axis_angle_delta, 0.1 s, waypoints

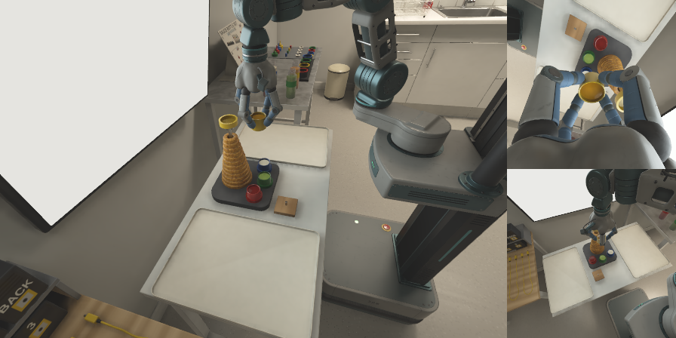R 525 161 295, 0 0 -100, 94 -33 0, 41, tips 0 -29 157, 30 0 157, 0 31 157, -30 0 157. Base. Camera 351 716 632, 25 -69 -67, -96 -29 -6

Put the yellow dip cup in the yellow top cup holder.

position: 8.2 -0.8 2.8; rotation: -0.46 -0.84 -0.30 0.4; gripper: 2.6; thumb: 0.0 1.0 -0.4; index: -1.5 0.0 -0.6; middle: 0.0 -1.4 -0.5; ring: 1.7 0.0 -0.6
base: 0.0 0.0 0.0
